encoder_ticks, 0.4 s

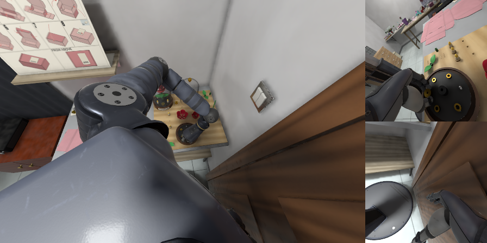R joints -46 5 -9 126 0 -68 3, 153 -164 807, -43 0 -90, 89 15 -43, 96, tips 15 -12 123, 21 106 124, 4 106 125, -13 107 122, -28 104 102. L joints 60 45 -106 102 88 -84 -134, 295 243 856, 0 0 -100, 98 -21 0, 15, tips 15 -31 124, 24 -61 125, 6 -61 125, -10 -42 56, -22 -42 51. Torso joints 843. Base. Head 51 60. Camera 93 51 1537, 31 38 -87, 77 -63 0
1529,2110,1941,3481,2051,1272,2081,96,15,-12,123,21,106,124,4,106,125,-13,107,122,-28,104,102,2730,2562,841,3205,3048,1096,528,15,15,-31,124,24,-61,125,6,-61,125,-10,-42,56,-22,-42,51,843,0,0,2048,2625,2733

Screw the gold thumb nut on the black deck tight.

1529,2109,1940,3482,2049,1270,2082,96,15,-12,123,21,106,124,4,106,125,-13,107,122,-28,104,102,2772,2484,743,3263,2894,1005,351,0,16,-42,121,23,-55,123,6,-56,123,-10,-42,56,-21,-41,51,842,0,0,2048,2624,2733
